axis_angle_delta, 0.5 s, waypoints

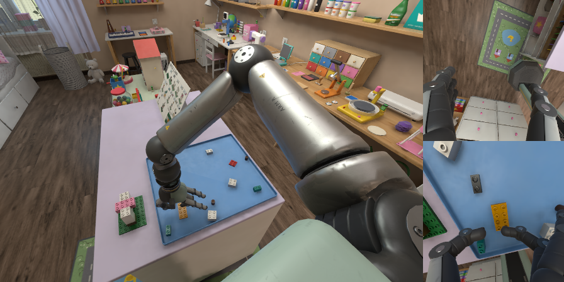R 448 -90 46, 0 1 -100, -39 -92 -1, 23, tips 0 -21 129, 23 102 129, 0 20 131, -23 103 129. L 421 557 331, 0 0 -100, 0 -100 0, 126, tips 0 76 145, 23 -74 147, 0 -74 147, -23 -74 147. Base. Head -32 43. Camera 125 -41 674, 62 -38 -69, -52 -85 0

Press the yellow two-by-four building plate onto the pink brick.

right position: -0.5 -1.6 -2.1; rotation: -0.02 -0.01 1.00 5.5; gripper: 2.3; thumb: 0.0 0.0 0.0; index: 0.0 0.0 0.0; middle: 0.0 0.0 0.0; ring: 0.0 0.0 0.1
left position: 0.0 0.0 0.0; rotation: 0.80 -0.60 -0.05 0.1
base: 0.0 0.0 0.0
